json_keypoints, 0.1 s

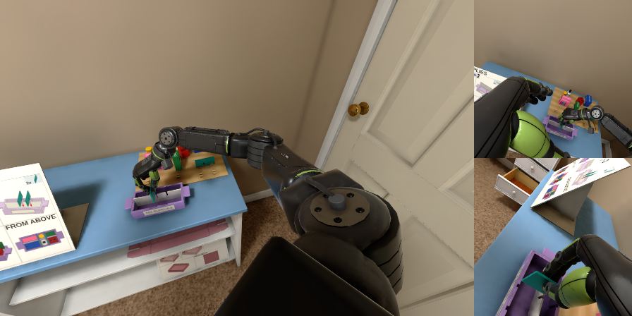R 588 -197 871, -2 10 -99, 58 81 7, 0, tips 15 39 124, 23 53 125, 7 53 125, -11 42 56, -22 42 51. L 441 82 1376, -12 -77 -62, -99 7 11, 96, tips 15 12 123, 21 -106 124, 4 -106 125, -13 -107 122, -28 -104 102. Base. Head -50 43. Camera 78 -64 1417, 47 -57 -68, -77 -64 0
{"right": {"points": [590.6, -209.2, 990.8, 582.6, -205.3, 870.7, 594.3, -189.1, 872.2], "thumb": [15.0, 38.8, 123.9], "index": [23.4, 52.7, 125.5], "middle": [6.8, 53.2, 125.1], "ring": [-10.5, 42.4, 56.1], "little": [-22.1, 41.8, 51.1]}, "left": {"points": [455.5, 175.4, 1450.1, 383.3, 86.5, 1382.0, 498.3, 78.4, 1369.3], "thumb": [15.0, 12.0, 123.1], "index": [21.1, -105.6, 124.2], "middle": [4.0, -106.2, 125.3], "ring": [-12.6, -106.9, 121.5], "little": [-28.2, -104.4, 102.2]}, "base": [0.0, 0.0, 0.000], "head": [-0.877, 0.743]}

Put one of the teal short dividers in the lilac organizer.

{"right": {"points": [585.8, -210.2, 989.5, 581.2, -206.9, 869.2, 593.1, -190.9, 870.9], "thumb": [16.2, 51.8, 119.2], "index": [21.7, 45.1, 122.5], "middle": [6.0, 46.6, 122.0], "ring": [-10.2, 42.2, 56.3], "little": [-21.6, 41.4, 51.4]}, "left": {"points": [455.1, 175.0, 1450.2, 382.9, 86.1, 1382.1, 497.9, 78.0, 1369.5]}, "base": [-0.1, 0.0, 0.000]}
